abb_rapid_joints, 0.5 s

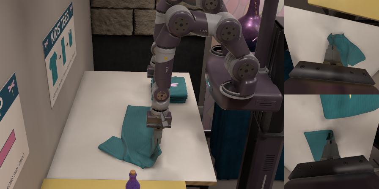R joints 3 32 36 106 2 5 -98, 372 -206 127, 1 0 -100, -100 -5 -1, 4. L joints 8 30 38 109 -1 2 -93, 354 229 128, 2 0 -100, 100 6 2, 3. Torso joints 832. Base. Camera 356 1358 967, 5 -87 -49, -100 -6 2
T_ROB_R: MoveAbsJ [3.3,32.1,36.1,105.7,1.9,5.2,-98.3], vmax, fine, tool0;
T_ROB_R: g_MoveTo 3.6;
T_ROB_L: MoveAbsJ [7.7,30.1,37.9,108.7,-1.1,2.1,-93.3], vmax, fine, tool0;
T_ROB_L: g_MoveTo 3.1;
Set_torso [832.0];
Set_base [0.0,0.0,0.0];

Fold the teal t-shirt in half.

T_ROB_R: MoveAbsJ [3.9,36.9,45.0,103.9,-1.7,-5.3,-95.2], vmax, fine, tool0;
T_ROB_R: g_MoveTo 0.0;
T_ROB_L: MoveAbsJ [9.1,36.3,45.9,107.4,1.1,-9.9,-96.9], vmax, fine, tool0;
T_ROB_L: g_MoveTo 0.0;
